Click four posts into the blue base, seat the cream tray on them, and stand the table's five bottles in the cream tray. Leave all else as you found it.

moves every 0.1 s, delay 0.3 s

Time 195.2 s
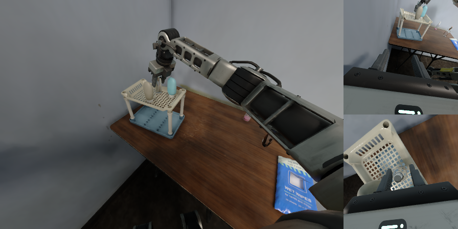C543 R481569386473592529574501568044e544536320 L376559286557538573579500439060e379504193 E489543

R501489499
R501477499
R502467498
R502463497
R507463497500501500500
R513468497500502500500
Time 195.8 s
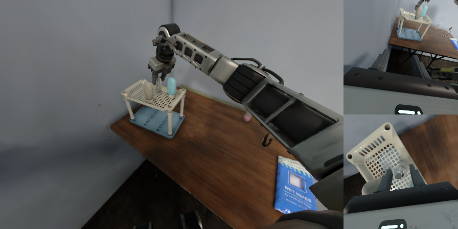C543 R481563386473592529574501568044e544531320 L376559286556538573579500439060e379504193 E489543

R527480498500506500500
R539492497500509500503e532506502
R549501498500511500500e540514500
R552506497499512500503
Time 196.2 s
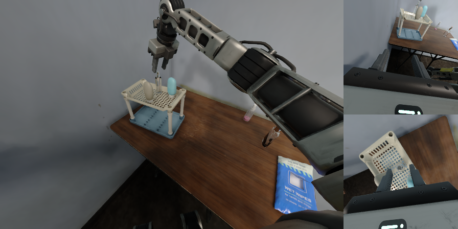C543 R485548385474592529575501566044e549525321 L376559286556538573579500439060e379504193 E489543

R553509497499512500500
R552512497500512500500
R552516497500512500500
R551518497500512500504
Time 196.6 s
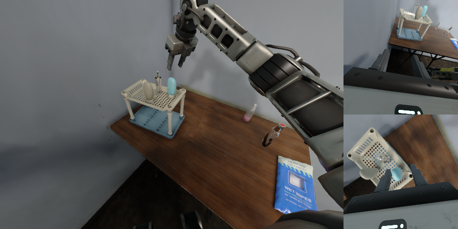C543 R507548383479592533586501552050e567531319 L376559286557538573579500439060e379504193 E489543

R551518497499512500500
R551518497499512500500
R550519497500511500500
R550519497500511499503
